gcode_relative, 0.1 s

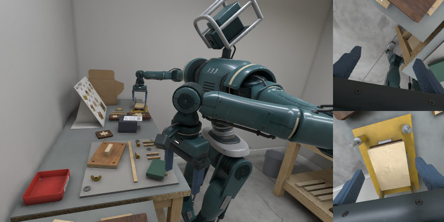R 315 -688 99, 0 3 -100, 98 -22 0, 90. L 355 384 197, -2 0 -100, 36 -93 -1, 92. Base. Camera 515 732 498, -28 -91 -32, -96 27 7

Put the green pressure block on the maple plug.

T1 G91 G1 X4.1 Y14.5 Z8.4 A-0.2 B0.1 C-0.5 S87.2
